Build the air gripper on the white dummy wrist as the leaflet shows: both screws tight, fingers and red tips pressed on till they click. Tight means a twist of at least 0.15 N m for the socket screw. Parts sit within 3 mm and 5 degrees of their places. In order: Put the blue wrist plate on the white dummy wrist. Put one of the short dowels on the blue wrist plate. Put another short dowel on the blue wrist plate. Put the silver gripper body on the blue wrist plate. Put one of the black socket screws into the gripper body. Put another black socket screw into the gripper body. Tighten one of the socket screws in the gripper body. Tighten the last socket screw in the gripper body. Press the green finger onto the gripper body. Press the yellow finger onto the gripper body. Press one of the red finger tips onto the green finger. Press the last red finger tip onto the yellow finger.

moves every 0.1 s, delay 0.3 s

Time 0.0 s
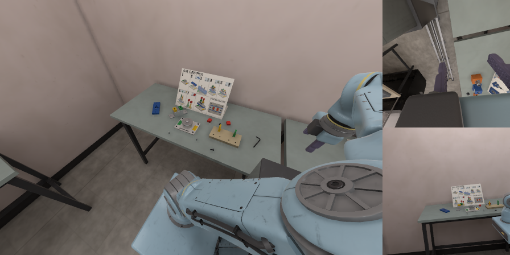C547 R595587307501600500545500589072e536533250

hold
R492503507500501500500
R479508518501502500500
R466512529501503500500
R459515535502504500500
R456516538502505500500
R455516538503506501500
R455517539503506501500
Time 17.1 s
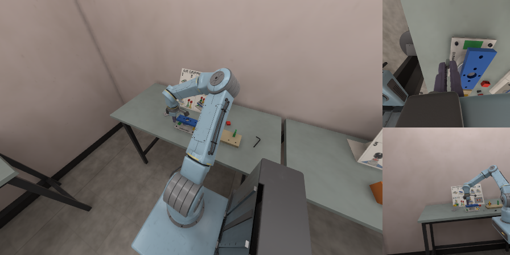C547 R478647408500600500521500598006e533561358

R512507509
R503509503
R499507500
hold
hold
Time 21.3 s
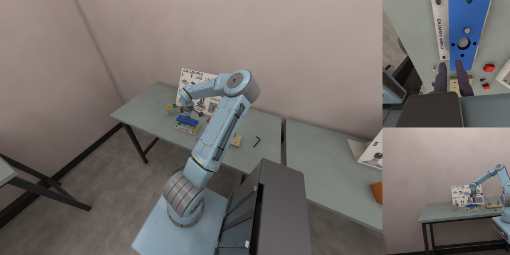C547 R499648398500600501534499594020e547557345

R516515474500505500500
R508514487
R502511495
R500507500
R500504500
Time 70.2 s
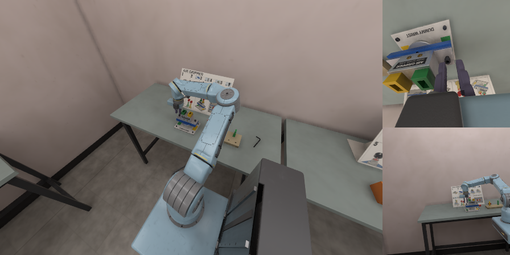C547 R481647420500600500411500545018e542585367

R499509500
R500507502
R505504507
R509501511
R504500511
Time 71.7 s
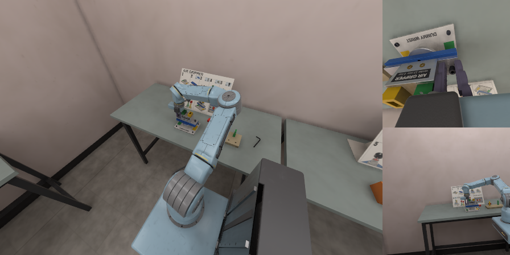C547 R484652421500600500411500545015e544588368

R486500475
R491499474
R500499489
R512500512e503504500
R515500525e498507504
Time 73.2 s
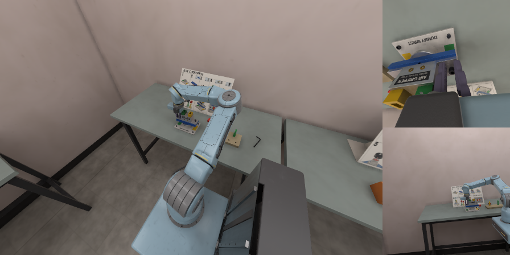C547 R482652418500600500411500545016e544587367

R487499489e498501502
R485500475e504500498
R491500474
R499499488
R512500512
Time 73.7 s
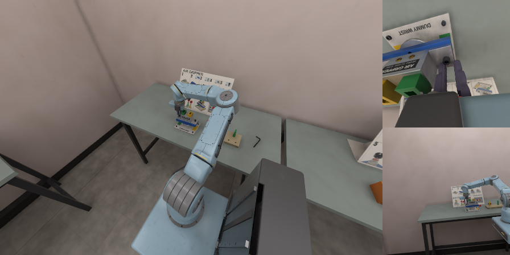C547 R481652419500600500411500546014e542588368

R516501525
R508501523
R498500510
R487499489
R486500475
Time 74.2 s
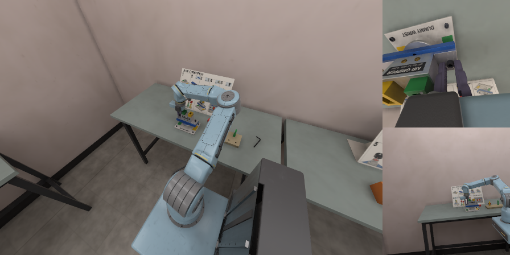C547 R484652423499600499411500545014e543588368

R491500474e507500496
R499499488
R512501511
R515500525
R508500524
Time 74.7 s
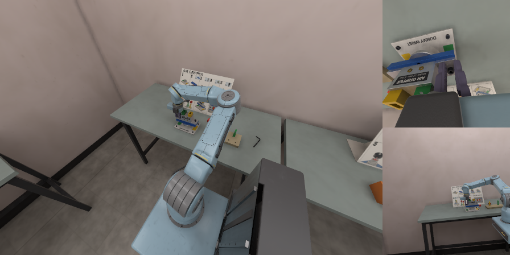C547 R481652416500600500411500545014e544587367

R499501510
R487500488
R485500475
R490499475e507500496
R500499490
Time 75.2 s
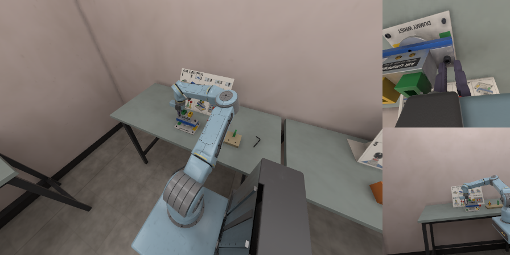C547 R483652422500600500411500546014e542587368

R513501512
R515501525
R508501523
R498500510
R487499489
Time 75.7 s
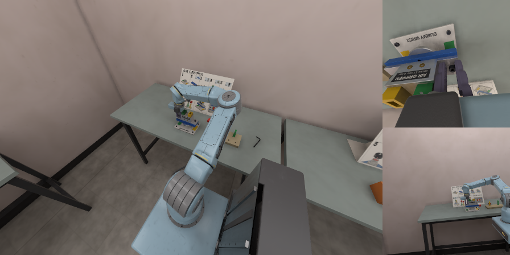C547 R484652421500600500411500545015e544588368

R485499475
R491500474
R499500488e508502496
R512500512e504506500
R515500525
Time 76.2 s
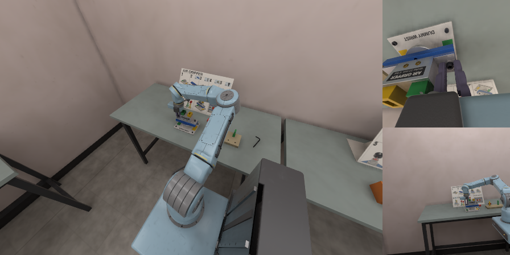C547 R480652417500600500411500545014e543586368

R508500523
R500500512
R493500496
R495500486
R498500488
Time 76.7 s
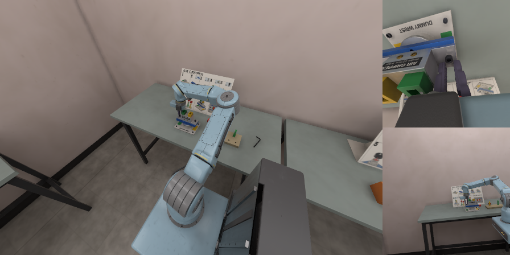C547 R483652424499600499411500545014e542589369

hold
R499500498
hold
R500500500500501500486
R499500500500508500500
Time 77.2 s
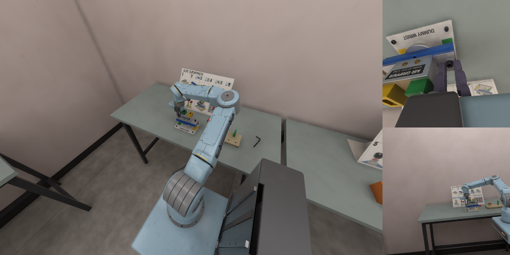C547 R482652420500600500411500545014e543588368

R499500500500516500500
R498500500500519500500
R498500500500519500500
R498500500500519500500
R498500500500520500500e501505501
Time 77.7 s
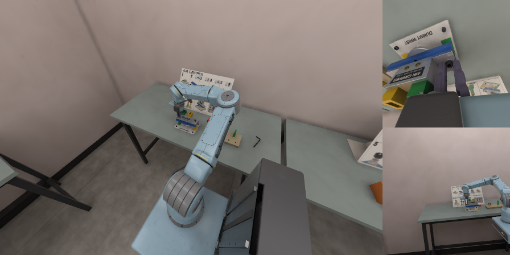C547 R482652420500600500421500562012e543588368

R498500500500520500500
R498500500500520500500
R498500500500520500500
R498500500500519500500
R499501500500514500500e498494499
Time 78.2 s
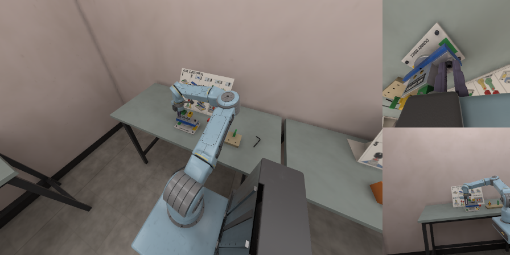C547 R481652420500600500448500586011e543589368

R499501500500509500500
R499501500500507500500
R499501500500507500500
R499501500500507500500
R499501500500507500500
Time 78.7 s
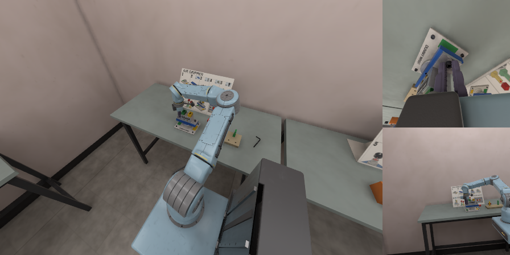C547 R481652420500600500469500595010e542587368

hold
R500500500500497500500
hold
hold
hold
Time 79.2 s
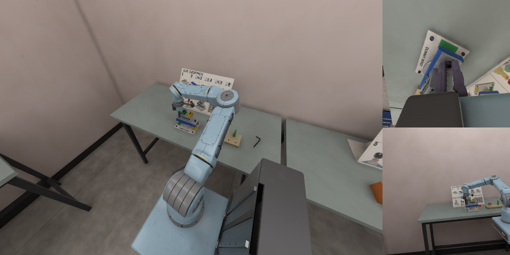C547 R481652420500600500475500597010e542587368

hold
R500500500500500500510
R500501500500500500504
hold
R500501500
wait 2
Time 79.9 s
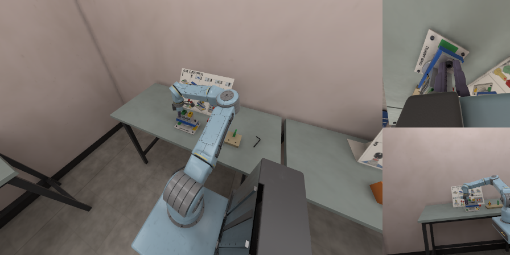C547 R481652420500600500474500597015e542587368

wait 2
R501499499
R501497499
R500489499
R500480500
R500470500
R501465500500501500500
R502467499500507500500
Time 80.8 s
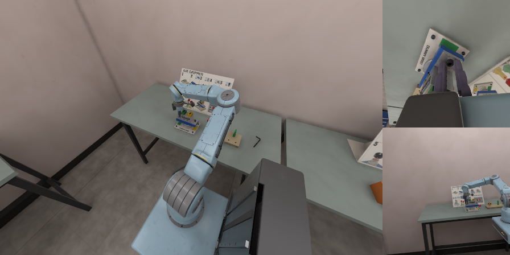C547 R481649419500600500474500597015e542584367

R504472498500514500500e500487493
R507475498499524500500
R510477496499532500504
R514482494500536500500
R517488492500537500500
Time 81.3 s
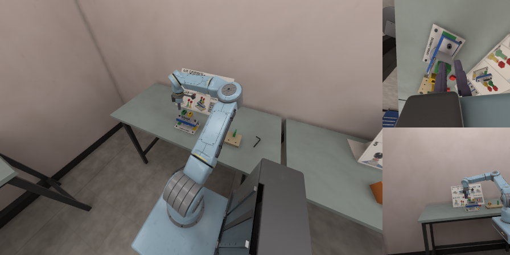C547 R482632418500600500489500599015e542574362

R518495492500536500500e515498489
R518498492500537500500e515500490
R519500492499537500500e514500489
R518500491499537500500e513500489
R518502492500537499500e514501489
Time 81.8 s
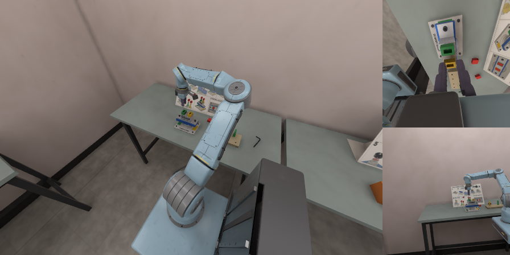C547 R491625415499600501553500585019e549571356

R518503492500537499500
R517506492500536500500
R516510493500536500500
R515515494499537500500e514510494
R512520495499537500500e513514497
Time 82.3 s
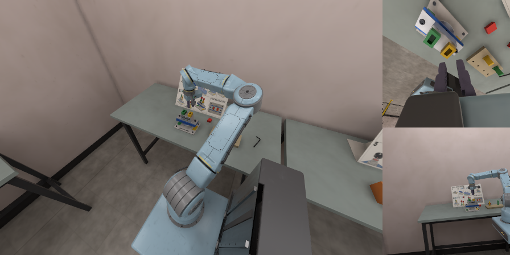C547 R501626410500600501595500531019e556571349

R508523496500533500500e511515499
R505524497500528500500e509516501
R504525498500518500500e507517503
R503526498500509500500
R501520499
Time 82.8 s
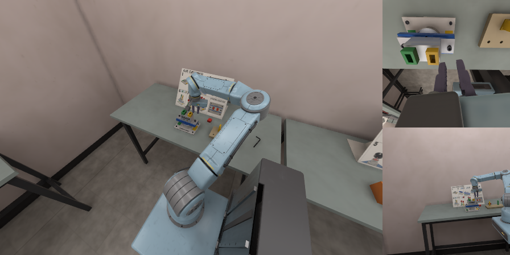C547 R507636407500600500594500466019e562578348

R499512501
R498507501
hold
hold
hold
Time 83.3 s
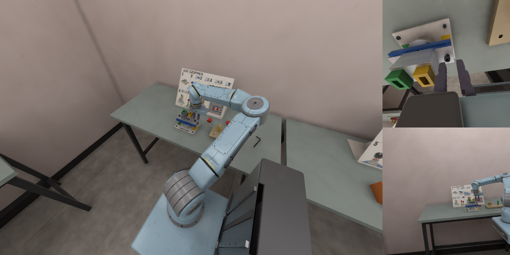C547 R508646407500600500589500455019e564584349

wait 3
R498504501
R496508502
R497510502
R499510501499500500495
R500509499
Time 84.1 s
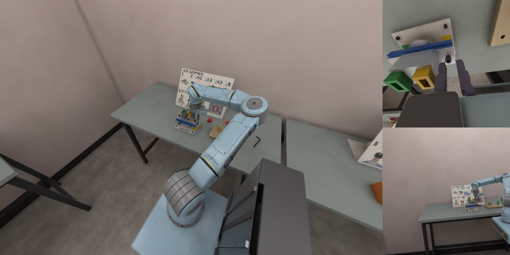C547 R507647407500600500589500455019e564585351

R500507498500500500500
R495504493
R490502489
R495500489
R504500495
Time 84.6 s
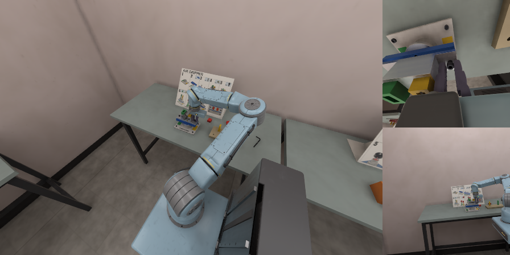C547 R506652407500600500589500455014e564587351

R512500511e503504499
R515500525e497505506
R509500525
R499500511
R487499489
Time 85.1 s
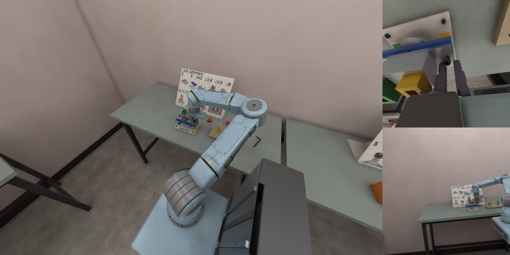C547 R507652407500600499589500455014e565588352

R485500475
R491500476
R501499490
R512500511
R514500525e497504505
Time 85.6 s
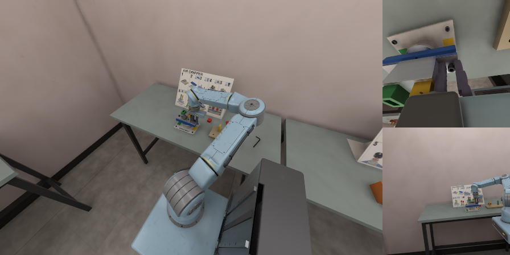C547 R505652405500600500589500455014e564587351

R508500524e494505508
R499501510
R487500489
R485500475
R490500476
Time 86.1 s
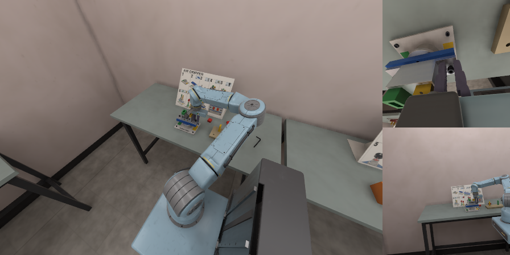C547 R508652411500600499589500455014e563588353

R501499490
R512500511
R515500524
R508500524
R499500510
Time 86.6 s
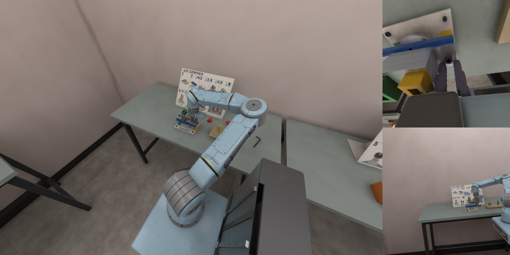C547 R506652404500600500589500455014e565587350

R488500489e501503501
R486500475
R490501477
R501500490
R512500511
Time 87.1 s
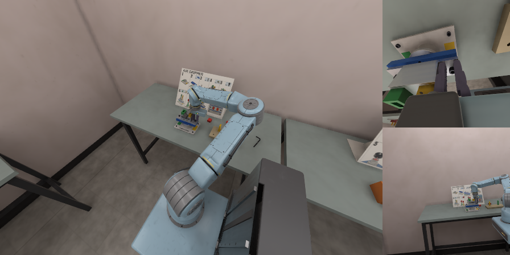C547 R506652408500600500589500454015e564588351

R515500525
R508500525
R499500511
R487499488
R485499475e505500495
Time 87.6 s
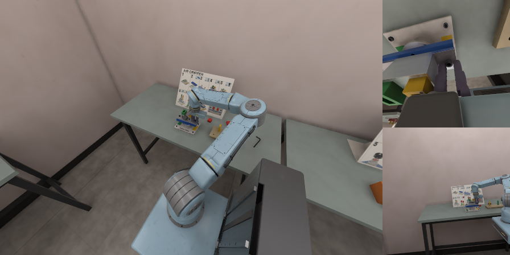C547 R509652410500600499589500455014e564588352

R490500476
R501500490
R512500511
R515500525
R508500524
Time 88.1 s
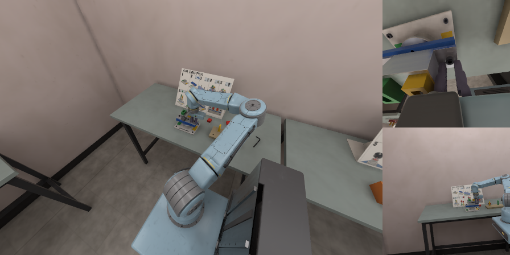C547 R505652404500600500589500455014e565588351

R499500511
R487499488
R485500475
R490500476
R501500489
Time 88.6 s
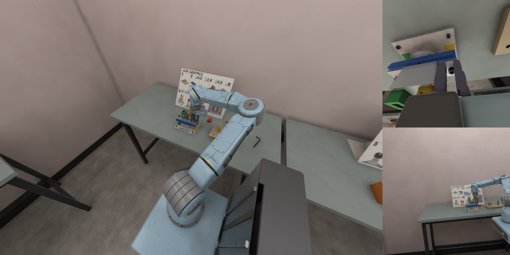C547 R508652411500600500589500454014e563587352

R512500510e503505499
R514501525
R508501525
R499500511
R487499488
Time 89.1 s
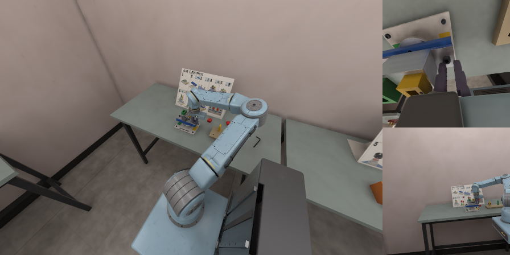C547 R507652407500600499589500455014e565588352

R485500475
R490500476
R501499490
R512500511
R514501524
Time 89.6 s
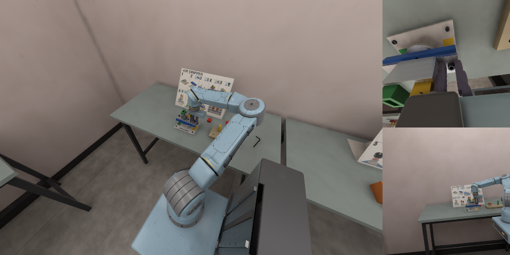C547 R505652405501600500589499455014e564587351

R509501524
R499500510e495504507
R487499489
R485500475
R490501476
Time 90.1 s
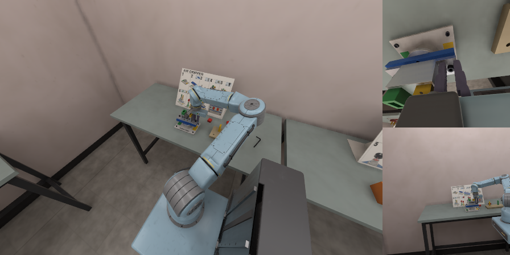C547 R508652411500600499589500455014e563588353

R500499488
R506500505
R505500514
R502501511
hold
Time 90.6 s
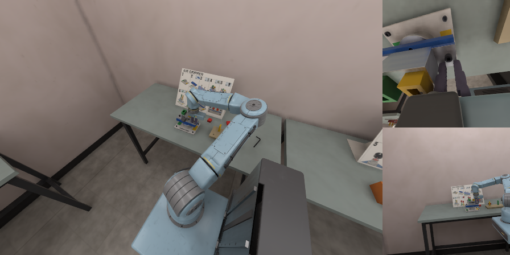C547 R506652404500600500589500455014e565587350

R500500501
hold
R500500500500501500486
R500500500500508500500
R500500500500516500500
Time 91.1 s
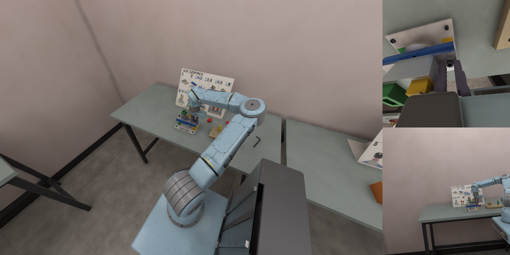C547 R507652408500600500589500455014e564587351

R501500501500519500500e497492499
R501500501500520500500
R501500500500520500500
R502500500500519500500
R502500500500519500500
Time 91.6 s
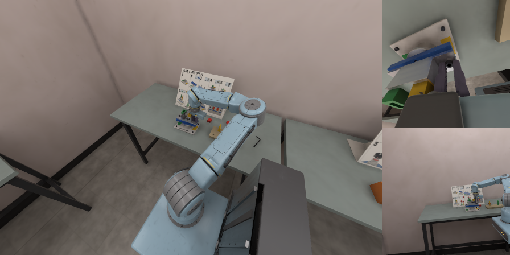C547 R507652408500600500577500436012e563585351

R502500500500520500500
R502500500500520500500
R502500500500519500500
R501500500499514500500
R501500500499510499500
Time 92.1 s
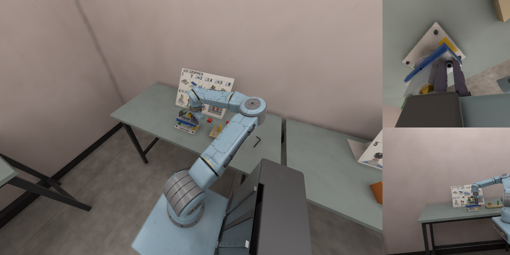C547 R508652408500600500548500412011e564586351

R501500500500507499500e501504501
R501500500500506500500
R501500500500507500500
R501500500500507500500
hold
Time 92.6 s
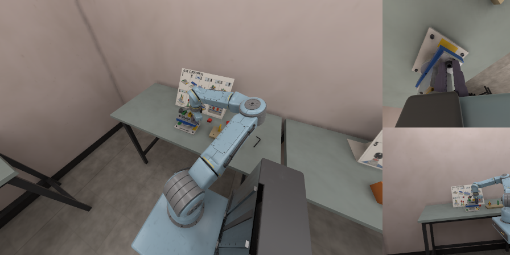C547 R508652408500600500529500404011e564587351

hold
R501500500500509500500
R501500500500517500500
R501500500500520500500
R501500500500519500500e499496499
